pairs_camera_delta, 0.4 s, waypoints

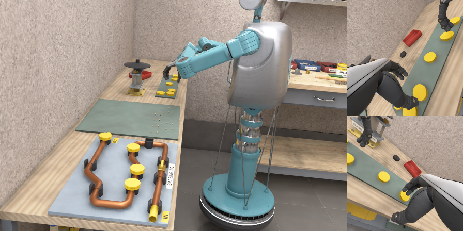R 80 -291 2214, -8 93 37, -96 -17 24, 62, tips 15 9 125, 24 86 125, 7 85 126. L -5 -222 2022, -8 93 37, 87 24 -43, 62, tips 15 -9 125, 24 -85 126, 6 -86 125. Base. Camera 634, 8 -93 -37

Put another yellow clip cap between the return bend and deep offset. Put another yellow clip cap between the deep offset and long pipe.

R: position x=-65 y=-25 z=+46 rotation rx=+0.1 ry=-0.9 rz=-0.4 grip=-1 thumb thumb_x=+0 thumb_y=+0 thumb_z=+0 index index_x=+0 index_y=+0 index_z=+1 middle middle_x=+0 middle_y=+0 middle_z=+0 | L: position x=+0 y=+0 z=+0 rotation rx=+0.1 ry=+0.0 rz=+0.1 grip=-1 thumb thumb_x=+0 thumb_y=+0 thumb_z=+0 index index_x=+0 index_y=+1 index_z=-1 middle middle_x=+0 middle_y=-1 middle_z=+0 | base forward=+0 left=+0 turn_left=+0.0
